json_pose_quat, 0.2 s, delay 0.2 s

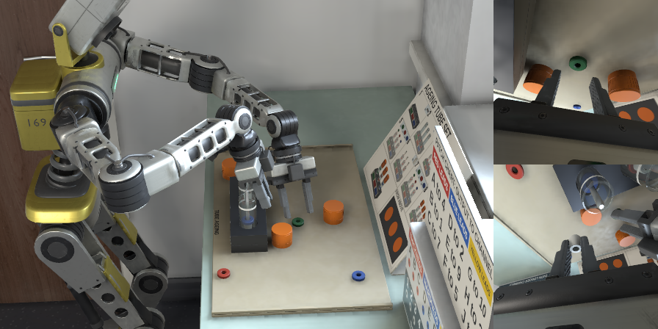R 455 -298 158, 30 -5 -95, 16 99 0, 16. L 535 -197 48, 15 -46 -88, 95 31 0, 47. Base. Camera 408 -1763 1214, 0 84 -55, 100 -3 -3
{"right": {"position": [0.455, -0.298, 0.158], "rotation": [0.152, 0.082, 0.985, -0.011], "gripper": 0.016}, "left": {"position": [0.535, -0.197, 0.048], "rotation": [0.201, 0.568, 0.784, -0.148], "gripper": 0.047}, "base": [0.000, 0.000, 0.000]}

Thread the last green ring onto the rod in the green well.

{"right": {"position": [0.417, -0.252, 0.184], "rotation": [0.148, 0.081, 0.986, -0.011], "gripper": 0.000}}
